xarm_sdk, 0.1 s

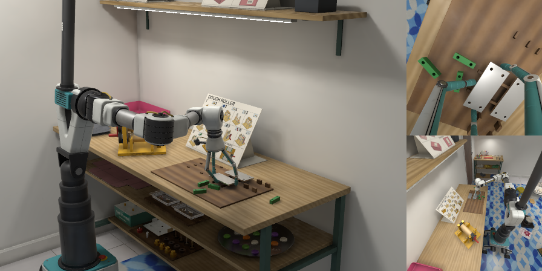R 443 -469 827, 7 0 -100, 100 -1 7, 96, tips 0 -1 197, 70 39 200, -72 40 200. Base. Camera -878 -2045 1663, 59 75 -29, 78 -62 -1
arm.set_servo_cartesian([442.9, -469.4, 827.3, 175.9, 0.0, 89.5])
arm.set_gripper_position(468)
arm.move_thumb(0.0, -1.4, 197.4)
arm.move_index(69.8, 39.4, 199.9)
arm.move_middle(-71.6, 40.4, 199.8)
base.move(0.0, 0.0, 0.0)

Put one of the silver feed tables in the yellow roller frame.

arm.set_servo_cartesian([442.9, -468.5, 850.4, 175.9, 0.0, 89.5])
arm.set_gripper_position(397)
arm.move_thumb(0.0, 0.2, 196.7)
arm.move_index(63.5, 37.3, 201.3)
arm.move_middle(-65.1, 38.2, 201.3)
base.move(0.0, -0.2, 0.0)
